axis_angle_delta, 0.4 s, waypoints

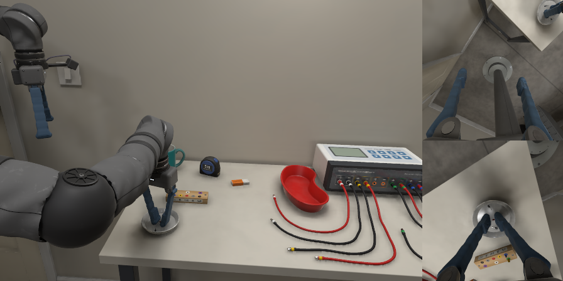R 571 -277 839, 1 -1 -100, -39 92 -1, 10. L 416 11 1074, 0 0 -100, -35 -94 0, 124. Camera 202 -815 1347, 67 64 -39, 70 -72 2

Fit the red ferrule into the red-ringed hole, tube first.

right position: -0.1 0.2 -0.2; rotation: -0.21 0.89 0.41 0.1; gripper: 1.1
